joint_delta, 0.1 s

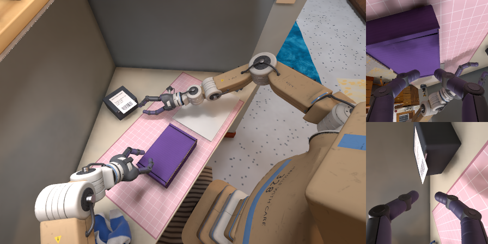R joints 87 30 -117 76 13 -7 -79, 656 -106 89, 74 61 -29, -29 -10 -95, 25, tips 0 -21 146, 0 20 147. L joints 92 25 -75 75 -71 20 -45, 486 66 131, 3 -66 -75, 98 -11 13, 22, tips 0 20 146, 0 -19 147. Torso joints 423. Base. Camera 256 164 730, 29 -42 -86, -82 -57 0

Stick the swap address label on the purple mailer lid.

R429454499364616556436501t500500500i500500500 L507516496522499515609501t500500500i500500500 B500500500
